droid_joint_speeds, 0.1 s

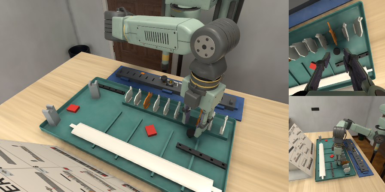R joints 21 106 -78 95 -72 101 -89, 669 242 70, -1 -1 -100, 24 97 -1, 39. Torso joints 578. Base. Camera 1009 312 468, -61 -42 -67, -55 83 -2

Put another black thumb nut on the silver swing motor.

[0.01, -0.06, -0.06, 0.07, -0.07, -0.07, 0.03, 0.67, 0.000, 0.000, 0.000, 0.00]
